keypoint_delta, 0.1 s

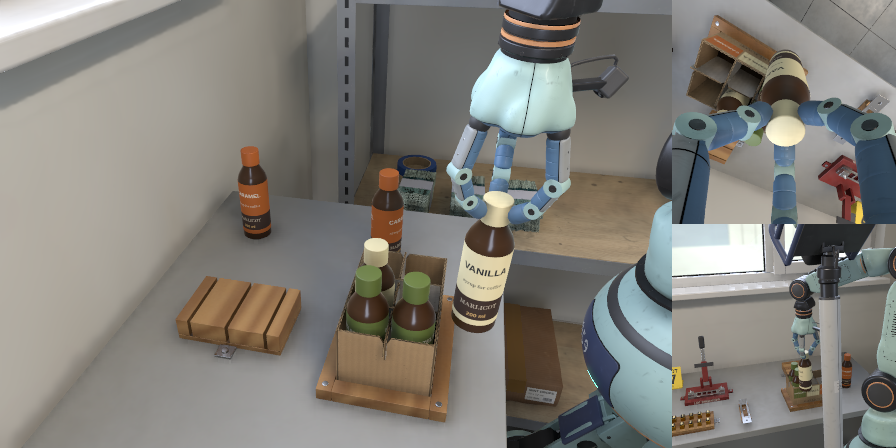R 158 274 471, -3 100 6, -23 5 -97, 24, tips 0 -18 146, 17 11 146, -18 11 146. Base. Camera 1399, -1 54 84, 100 1 0

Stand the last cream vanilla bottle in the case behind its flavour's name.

R484492536492500494499500523t500518491i478487487m523486487 B500500500
